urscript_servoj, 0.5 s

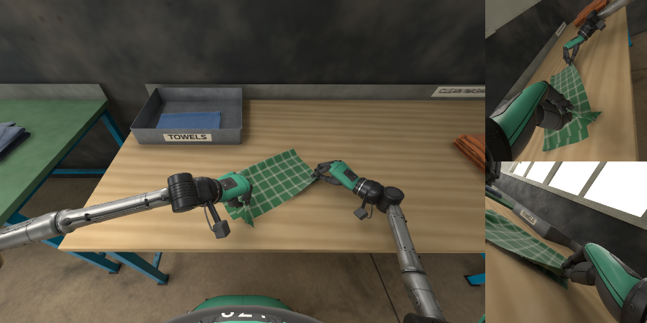R joints 7 17 14 76 95 -58 -86, 525 -266 23, 47 46 -75, 60 45 66, 0, tips 13 48 124, 23 51 126, 2 49 126, -13 47 121, -28 49 110. L joints 46 48 -76 123 32 -43 28, 383 0 80, 13 -15 -98, -60 78 -20, 2, tips 14 -39 124, 23 -55 127, 4 -56 126, -13 -57 122, -28 -59 110. Torso joints 314. Base. Head 0 45. Camera 106 0 569, 67 0 -74, 0 -100 0
servoj([0.1213, 0.2917, 0.2451, 1.3309, 1.6626, -1.0052, -1.4962]) # right
rq_move(255) # right
set_thumb([0.013, 0.048, 0.124]) # right
set_index([0.023, 0.051, 0.126]) # right
set_middle([0.002, 0.049, 0.126]) # right
set_ring([-0.013, 0.047, 0.121]) # right
set_little([-0.028, 0.049, 0.110]) # right
servoj([0.8096, 0.8433, -1.3214, 2.1380, 0.5506, -0.7497, 0.4957]) # left
rq_move(250) # left
set_thumb([0.014, -0.039, 0.124]) # left
set_index([0.023, -0.055, 0.127]) # left
set_middle([0.004, -0.056, 0.126]) # left
set_ring([-0.013, -0.057, 0.122]) # left
set_little([-0.028, -0.059, 0.110]) # left
set_torso([0.314])
set_base([0.000, 0.000, 0.0000])
set_head([0.0011, 0.7813])

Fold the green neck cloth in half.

servoj([0.1217, 0.2917, 0.2452, 1.3300, 1.6634, -1.0060, -1.4962]) # right
rq_move(254) # right
set_thumb([0.021, 0.085, 0.103]) # right
set_index([0.018, 0.027, 0.114]) # right
set_middle([0.005, 0.038, 0.119]) # right
set_little([-0.028, 0.050, 0.110]) # right
servoj([0.9667, 0.7923, -1.4020, 2.0008, 0.8786, -0.7068, 0.1884]) # left
rq_move(170) # left
set_thumb([0.015, -0.023, 0.124]) # left
set_index([0.021, -0.070, 0.125]) # left
set_middle([0.004, -0.070, 0.125]) # left
set_ring([-0.013, -0.071, 0.121]) # left
set_little([-0.028, -0.072, 0.109]) # left
set_base([0.000, 0.000, 0.0001])
